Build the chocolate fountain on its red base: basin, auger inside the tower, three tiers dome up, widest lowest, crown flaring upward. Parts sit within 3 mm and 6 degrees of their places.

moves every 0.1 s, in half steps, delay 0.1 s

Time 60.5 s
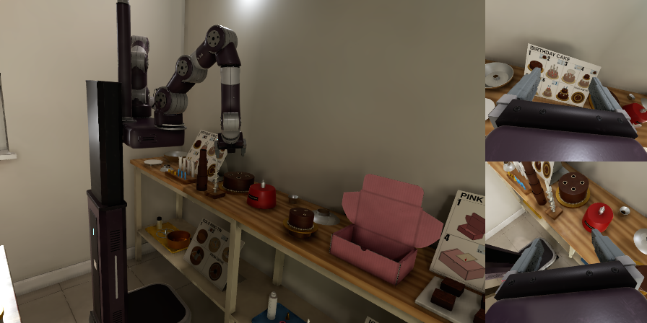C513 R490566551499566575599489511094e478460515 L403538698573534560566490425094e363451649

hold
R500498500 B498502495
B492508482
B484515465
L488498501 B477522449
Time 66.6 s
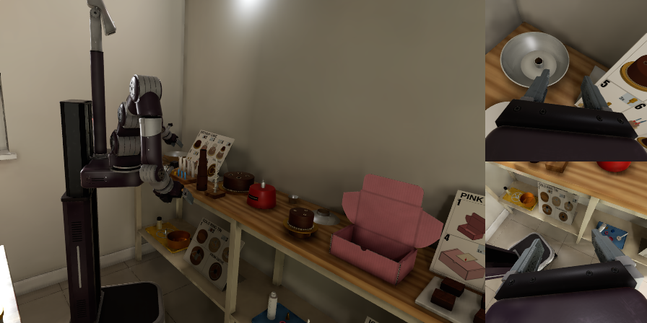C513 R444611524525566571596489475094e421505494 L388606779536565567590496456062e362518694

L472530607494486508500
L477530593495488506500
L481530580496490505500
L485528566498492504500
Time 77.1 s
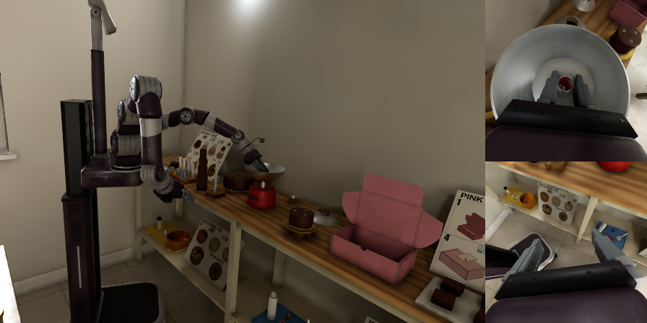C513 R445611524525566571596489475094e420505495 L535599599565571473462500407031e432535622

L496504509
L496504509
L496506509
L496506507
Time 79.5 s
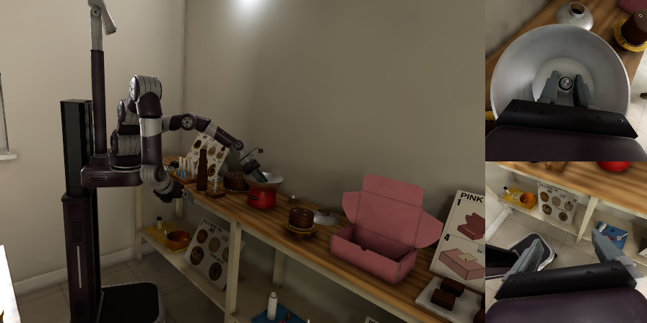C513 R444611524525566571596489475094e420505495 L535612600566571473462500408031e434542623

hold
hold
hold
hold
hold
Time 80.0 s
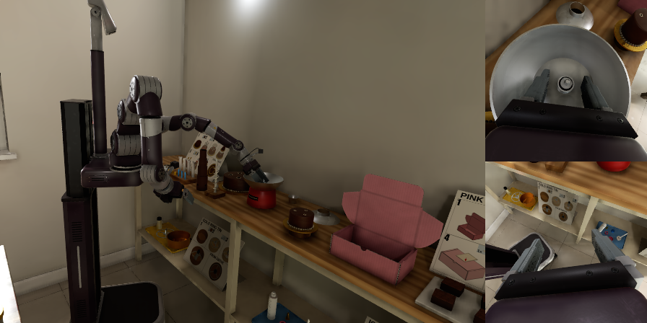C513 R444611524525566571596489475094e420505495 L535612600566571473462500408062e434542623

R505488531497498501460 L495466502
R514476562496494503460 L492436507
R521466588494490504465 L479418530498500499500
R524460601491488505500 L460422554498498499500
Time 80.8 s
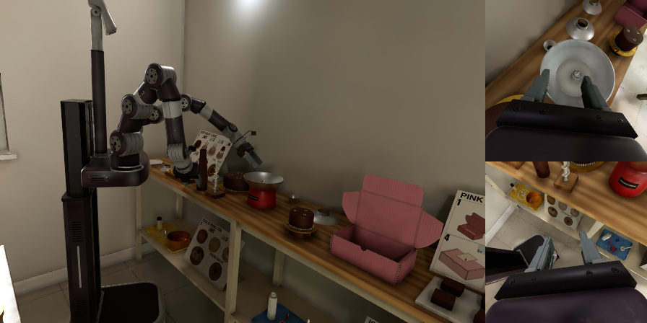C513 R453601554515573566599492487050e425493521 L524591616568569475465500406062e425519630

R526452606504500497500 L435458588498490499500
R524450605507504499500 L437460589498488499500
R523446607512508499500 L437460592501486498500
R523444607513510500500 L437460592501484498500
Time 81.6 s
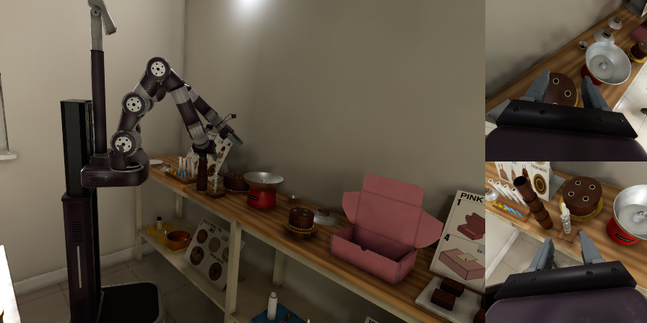C513 R466581600519565573597498476050e416486548 L498572656576564489487499401062e400495645

R517480579511508501500 L435460588501480498500
R511496554506504501500 L434460590501480498500
R505504527 L435460588501480498500
R502502510 L435458588501480498500
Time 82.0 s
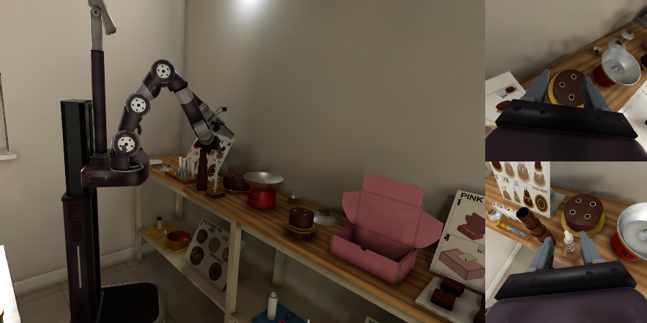C513 R469579612521562575596500473050e418487553 L486564675578562500501499400062e389490648

R499500502 L436458587501480498500
L435460588501482498500
L439464588501484498500
L445470585501486498500
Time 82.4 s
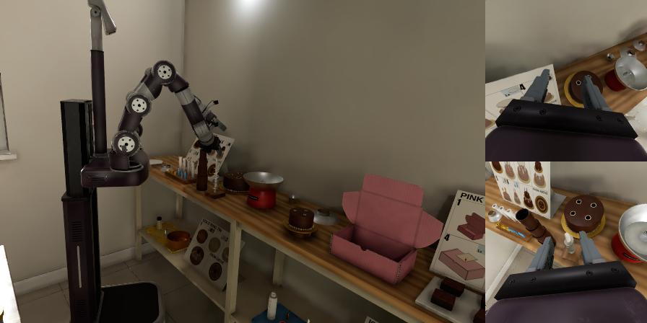C513 R469579613521562576596500473050e419488554 L473556694579561510513499401062e381486651

L463480567
L480490546502496501500
L494496526
L499498511
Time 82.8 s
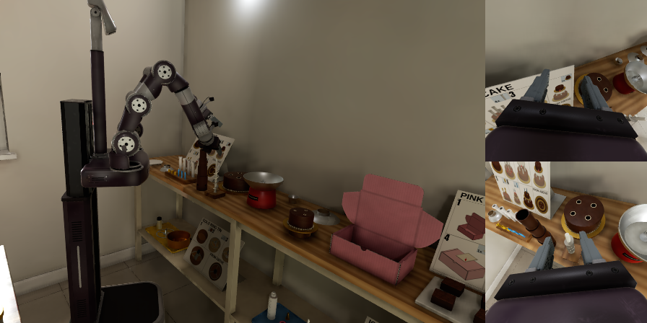C513 R469579613521562576596500473050e419488554 L469554705578561513517499401062e379486654

R499498497 L501498503501498498500
hold
hold
hold
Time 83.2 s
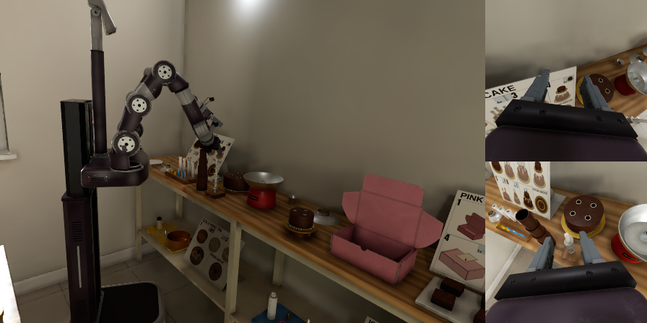C513 R469579613521562576596500473050e419488554 L469554705579560514518500402062e379487654

hold
L500498496
R497498496 L501498494
hold
hold
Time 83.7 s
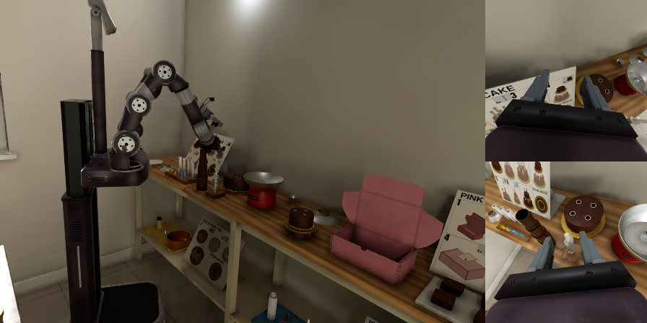C513 R469579613521562576596500473050e419488554 L470554705579560514518499402062e380487654

hold
R501522516
R504544533
R508556539
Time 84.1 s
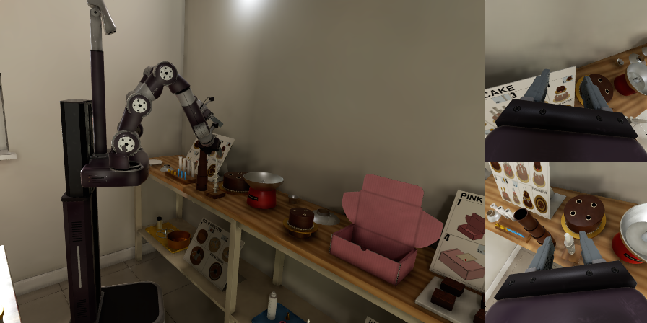C513 R470584616521562576596500473050e422490557 L469554705579560514518500402062e380487654

R507554537
R503540526
R500522513
R500508504
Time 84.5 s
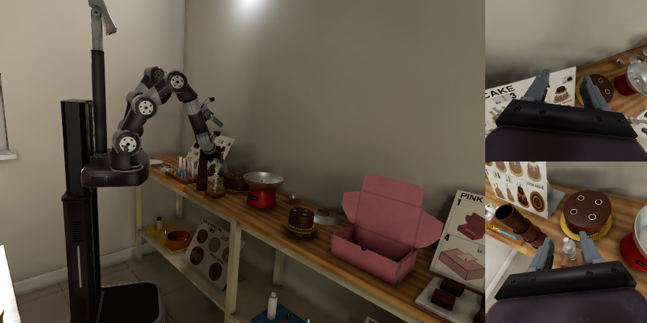C513 R471592622521562576596500473050e428496562 L470554705579560514518499402062e380487654

hold
hold
hold
R500500500
R501502503
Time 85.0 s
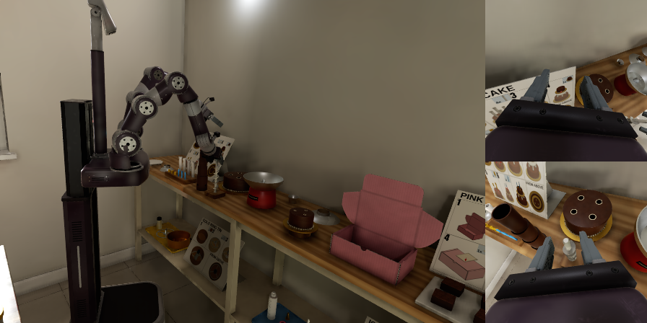C513 R471593622521562576596500473050e429497563 L470554705579560514518499402062e379487654

R501502503
hold
R498500499
hold
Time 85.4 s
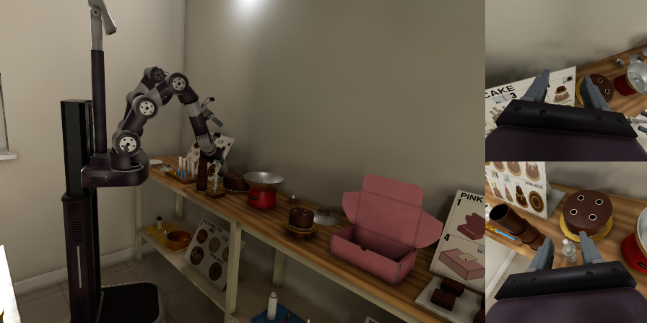C513 R472594623521562576596500473050e430497563 L470554705579560514518499402062e379487654

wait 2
R499498497502500501460
R499498497502500501460
R499498497500500500460
hold
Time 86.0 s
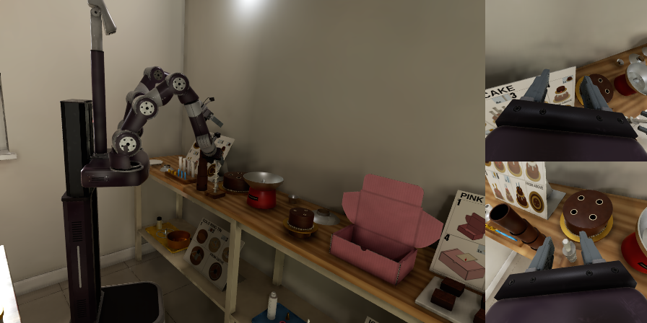C513 R472594623521561576596500473050e430498563 L470554705579560514518499402062e379487654

R498498499
hold
R498498499500500500480
hold
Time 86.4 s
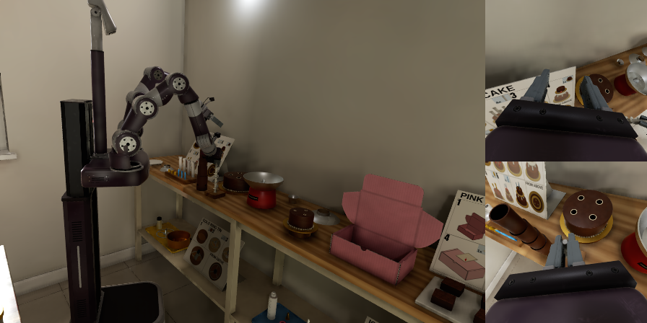C513 R472594623521562576596500473011e430497563 L469554705579560514518499402062e379487654

hold
hold
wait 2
R499468497
R502438496
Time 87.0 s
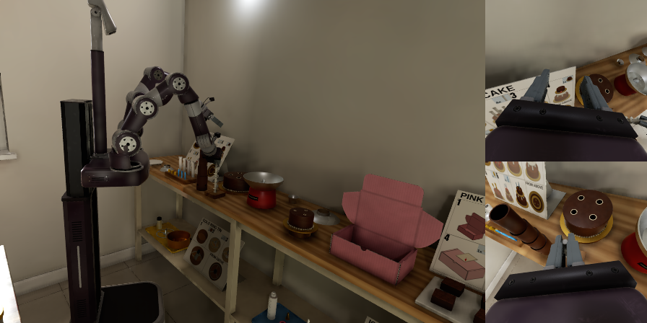C513 R472592623521562576596500473010e429496563 L470554705579560514518499402062e379487654

R515414492500506500500
R532406489500512500500
R550406484501516498500
R563412480501520498500
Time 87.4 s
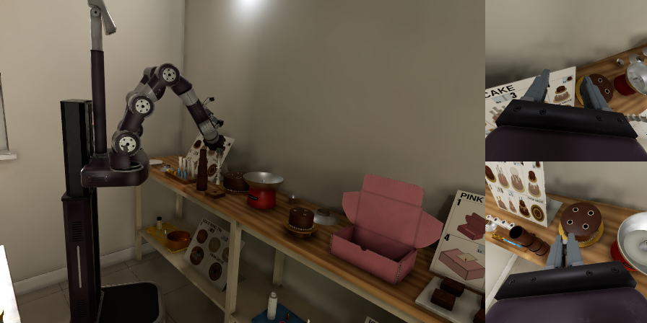C513 R478574621527562574594500466010e419488557 L469554705579560514518499402062e379487654

R571416477500526500500
R576420477500530500500
R581428475503532499500
R587438471503532499500
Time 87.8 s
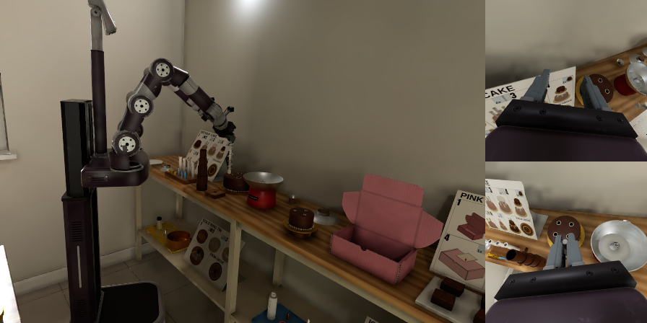C513 R494558616541562567586500448010e416485554 L469554705579560514518499402062e380487654

R595454469501534498500
R603470468501534498500
R607488468501532498500
R604500468501528498500
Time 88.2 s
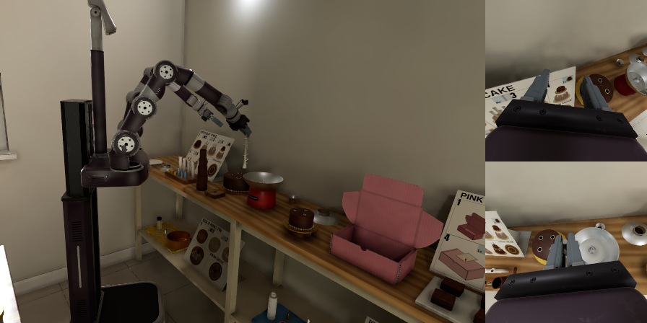C513 R515552609555562556572500430010e423489554 L470554705579560514518499402062e380487654

R596510471501522498500
R586518473501518498500
R559524480
R533524487500506500500
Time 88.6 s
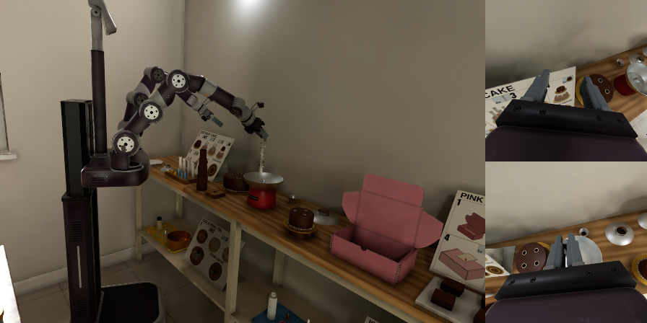C513 R532554604561562550563500422010e432495556 L470554705579560514518500402062e379487654

R512516495 L496498498
R501510498
hold
hold
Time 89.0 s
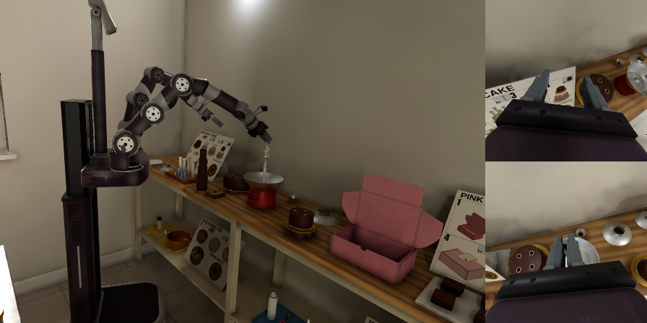C513 R535558603562562548561500421010e436498556 L469554705579560514518499402062e379487654

hold
R498502499
R496506500
R496510500
R496510500
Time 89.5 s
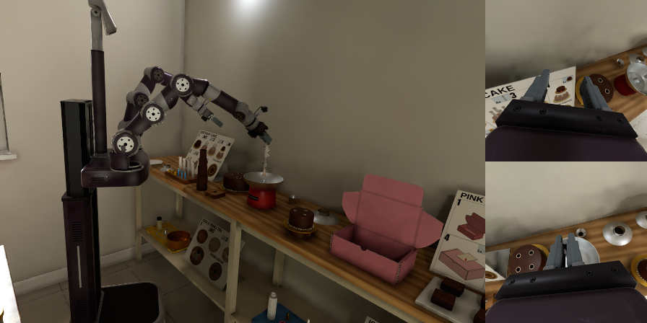C513 R535559603562562548562500421010e436498556 L470554705579560514518499402062e379487654

R496510498
R496508498
R497510496
R497510496
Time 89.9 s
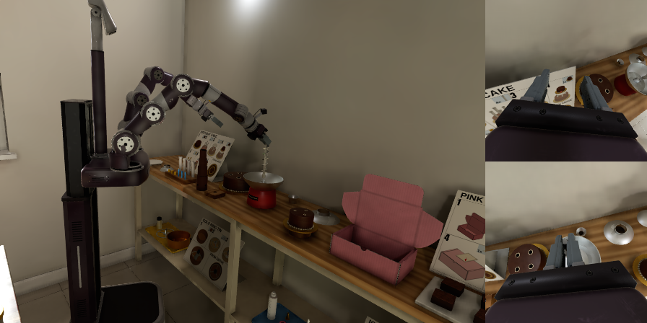C513 R535561603562562548562500421010e437499557 L470554705579560514518499402062e379487654

R497510496
R498510499
R498510499
R498510499
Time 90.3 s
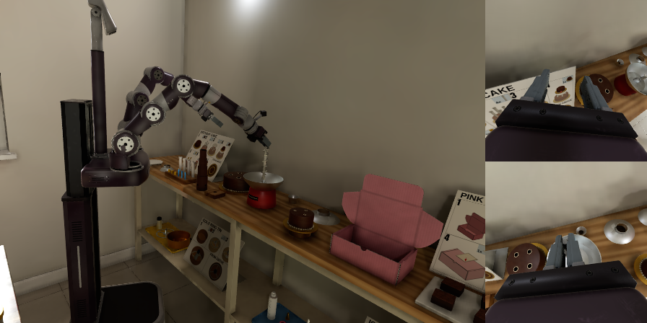C513 R535563603562562549562500421010e438499557 L469554705579560514518499402062e379487654

R496510498
R496510498
R496510498
hold
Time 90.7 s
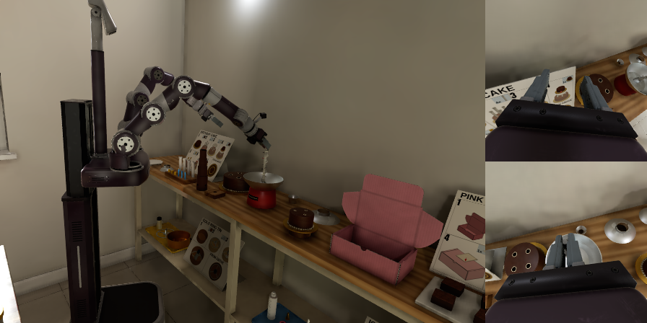C513 R535566603562562548562500421010e438500557 L470554705579560514518499402062e379487654

hold
hold
R499502497500500500539
hold
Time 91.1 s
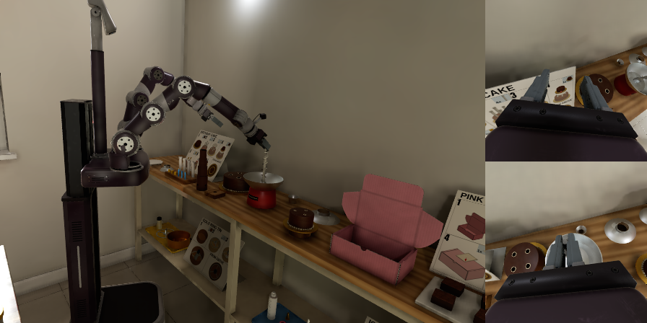C513 R534566603562561548562500421010e438500557 L469554705579560514518499402062e379487654

hold
R498498499
hold
hold
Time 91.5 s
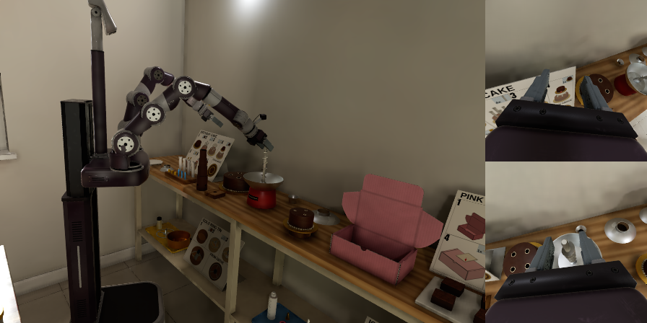C513 R535567603562561548561500421049e439500557 L470554705579560514518499402062e379487654

hold
R479472488500500500540
R456452476500498500540
R425468477501494498533
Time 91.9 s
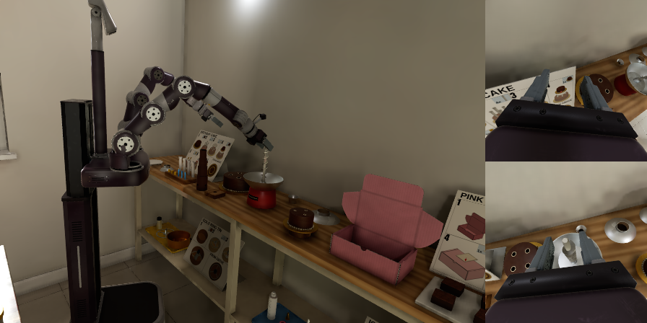C513 R532564602562561548562500421076e434496555 L470554705579560514518499402062e379487654

R401506485502490501500
R391534496502486501500
R392550503500482500500
R396558507500478500500
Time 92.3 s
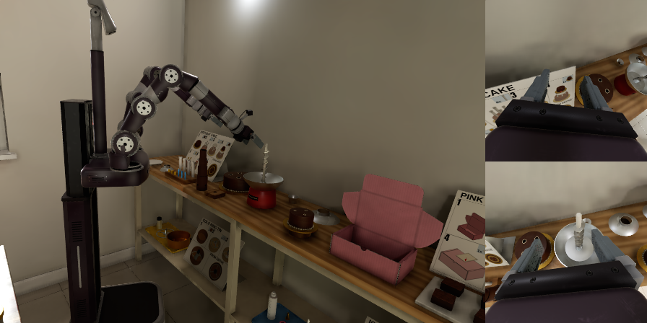C513 R512565600559560554567500426094e423490552 L469554705579560514518499402062e379487654

R395562509500476500500
R396562512502472501500e497502501
R395566514502470501500e509508504
R401570516503468499500e520518510
